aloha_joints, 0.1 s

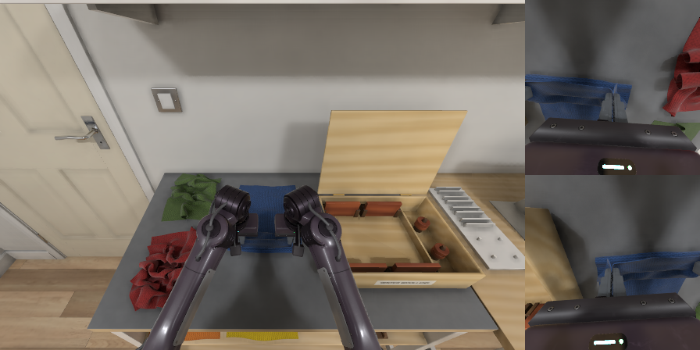R joints 11 -5 -14 101 -17 -105 32, 499 -90 872, 14 0 -99, 1 100 0, 2. L joints 13 -3 -22 100 -4 -105 25, 500 68 872, 14 0 -99, 1 100 0, 2. Torso joints 747. Base. Head 0 42. Camera 139 0 1465, 74 0 -67, 0 -100 0
[0.224, -0.053, -0.376, 1.739, -0.068, -1.833, 0.436, 0.02, 0.188, -0.092, -0.246, 1.767, -0.305, -1.841, 0.552, 0.02, 0.747, 0.000, 0.000, 0.000, -0.001, 0.734]

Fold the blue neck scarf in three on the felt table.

[0.220, -0.048, -0.378, 1.735, -0.061, -1.823, 0.431, 0.01, 0.181, -0.089, -0.246, 1.765, -0.312, -1.832, 0.560, 0.01, 0.770, 0.000, 0.000, 0.000, 0.000, 0.734]
